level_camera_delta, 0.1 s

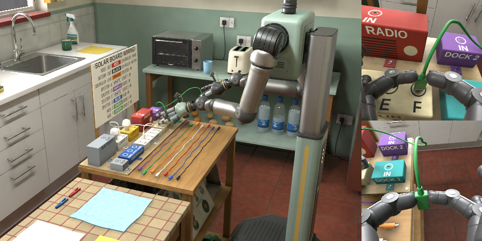R 120 803 2362, -81 50 30, 36 1 93, 10, tips 0 -14 127, 23 77 145, 0 13 130, -23 77 145. L -82 865 2240, -85 38 36, 36 -6 93, 9, tips 0 15 130, 23 -78 146, 0 -12 130, -23 -78 145. Base. Camera 947, 0 37 93, 100 -1 0

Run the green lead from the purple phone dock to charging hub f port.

R500500500500500500490t500512493i500501500m500481489r500500500 L501504498500500500491t500486491i500500500m500521486r500500500 B500500500
